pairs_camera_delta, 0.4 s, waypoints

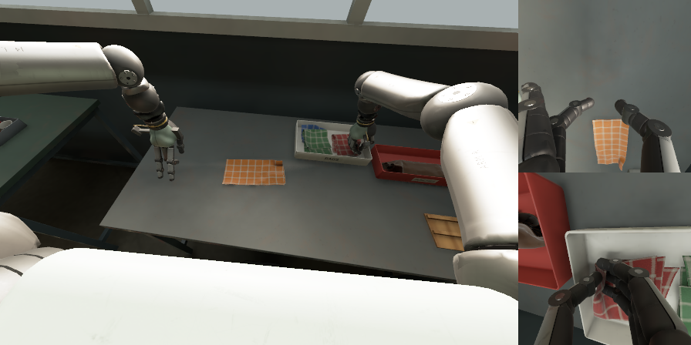R 443 -109 774, 27 56 78, -96 7 27, 1, tips 0 -12 145, 23 -2 145, 0 6 148, -23 0 145. L -294 -63 629, 0 55 84, 13 -83 54, 30, tips 0 25 145, 23 -95 136, 0 -23 147, -23 -102 129. Base. Head 5 56. Camera 1443, 0 -55 -83

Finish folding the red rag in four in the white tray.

R: position x=-3 y=+3 z=+8 rotation rx=+0.4 ry=-1.1 rz=+0.7 grip=-1 thumb thumb_x=+0 thumb_y=+8 thumb_z=-3 index index_x=+0 index_y=+1 index_z=+0 middle middle_x=+0 middle_y=-9 middle_z=-4 ring ring_x=+0 ring_y=-1 ring_z=+0 | L: position x=+0 y=+0 z=+0 grip=+1 thumb thumb_x=+0 thumb_y=+0 thumb_z=+0 index index_x=+0 index_y=-4 index_z=-4 middle middle_x=+0 middle_y=+0 middle_z=+0 ring ring_x=+0 ring_y=+0 ring_z=+0 | base forward=+0 left=+0 turn_left=+0.0
